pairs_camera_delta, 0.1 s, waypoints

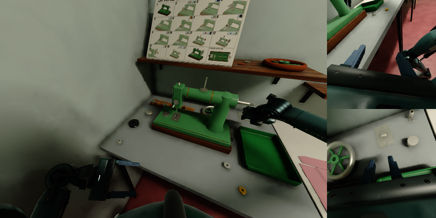R 453 53 587, 23 26 94, 91 28 -31, 32. L -103 242 380, 94 21 27, -8 90 -43, 76. Base. Head 4 36. Camera 1253, 0 -81 -59

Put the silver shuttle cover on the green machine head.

R: position x=+40 y=-30 z=+58 rotation rx=+3.0 ry=+1.3 rz=-3.5 | L: position x=+0 y=+0 z=+0 rotation rx=-0.3 ry=-0.2 rz=-0.3 | base forward=+0 left=+0 turn_left=+0.0
